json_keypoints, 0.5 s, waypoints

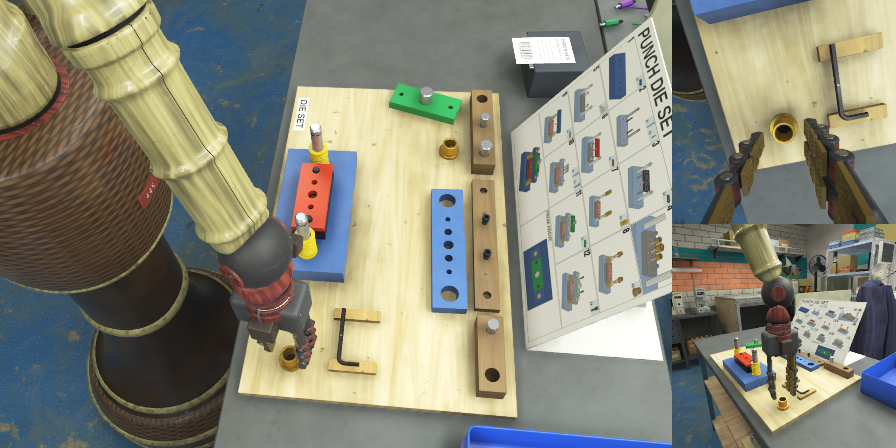R 507 -187 938, 0 0 -100, 100 1 0, 44. Base. Camera 713 -472 1774, -19 51 -84, 96 28 -5
{"arm": {"points": [507.0, -186.8, 1057.5, 475.1, -187.4, 937.5, 539.2, -186.8, 937.6]}, "base": [0.0, 0.0, 0.000]}

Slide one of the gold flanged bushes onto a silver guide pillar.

{"arm": {"points": [506.0, -185.8, 1030.6, 488.8, -186.5, 910.5, 524.9, -186.2, 910.7]}, "base": [-0.1, 0.0, 0.000]}
